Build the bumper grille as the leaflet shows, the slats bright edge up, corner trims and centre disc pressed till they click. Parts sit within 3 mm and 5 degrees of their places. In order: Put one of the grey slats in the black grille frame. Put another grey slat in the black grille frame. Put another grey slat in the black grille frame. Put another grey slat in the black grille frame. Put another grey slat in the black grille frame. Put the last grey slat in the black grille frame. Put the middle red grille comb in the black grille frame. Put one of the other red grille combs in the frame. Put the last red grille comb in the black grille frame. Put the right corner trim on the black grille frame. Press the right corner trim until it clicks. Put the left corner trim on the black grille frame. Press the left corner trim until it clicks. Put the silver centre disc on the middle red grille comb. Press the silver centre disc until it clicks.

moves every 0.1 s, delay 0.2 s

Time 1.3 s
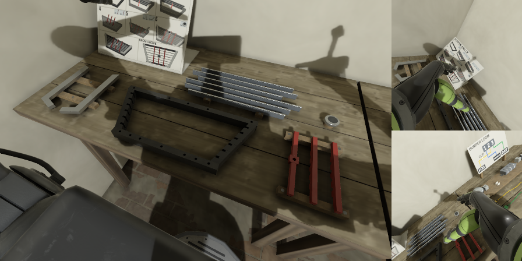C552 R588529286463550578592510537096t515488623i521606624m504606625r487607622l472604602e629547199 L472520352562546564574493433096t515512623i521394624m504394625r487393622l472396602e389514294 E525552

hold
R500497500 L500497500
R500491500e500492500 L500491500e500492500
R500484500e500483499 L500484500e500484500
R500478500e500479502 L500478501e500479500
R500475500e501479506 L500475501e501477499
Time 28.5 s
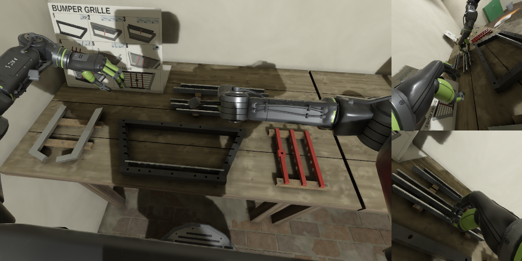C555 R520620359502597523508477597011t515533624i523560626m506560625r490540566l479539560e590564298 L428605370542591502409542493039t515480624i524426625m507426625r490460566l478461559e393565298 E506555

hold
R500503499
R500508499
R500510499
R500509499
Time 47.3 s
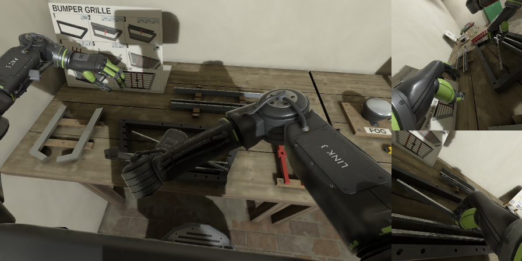C555 R482623318506596526536474590000t513541623i517555625m505555624r490543556l478542551e541567306 L428605371542591502409542493039t515480624i524426625m507426625r490460566l478461559e393565298 E506555

Rt507535479
R501496499
R501490499e497489502
R501488499e497485503
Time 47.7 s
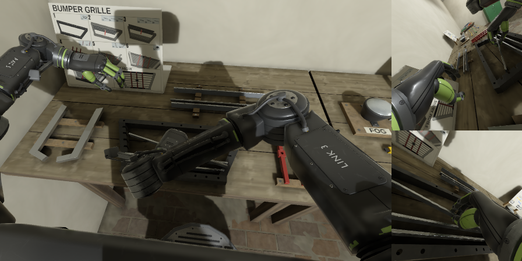C555 R482622318506596526536474590000t517541623i527554625m504555624r490543556l478542551e541567306 L428605371542591502409542493039t515480624i524426625m507426625r490460566l478461559e393566298 E506555

R500492498
hold
hold
hold
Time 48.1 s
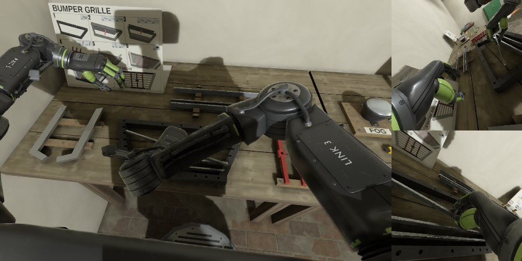C555 R482619318506596526536474590000t517541623i527554625m504555624r490543556l478542551e541564306 L428605371542591502409542493039t515480624i524426625m507426625r490460566l478461559e393566298 E506555

R502498499499497500500t505536479
R503498499497495501500e511503501
R504498500496492502500e518507501
R504498499495489502500e523508501
R505497499494488503500e525507500
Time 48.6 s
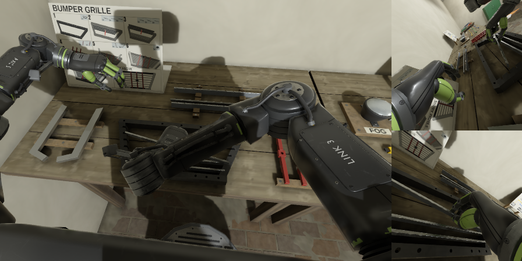C555 R482619318505597524532476592000t516541623i527554625m504555624r490543556l478542551e543564307 L428605371542591502409542493039t515480624i524426625m507426625r490460566l478461559e393566298 E506555

R505498500495489503500e523499501
R504498500496491502500e517492502
R503498499497494502500
R501498499498497501500
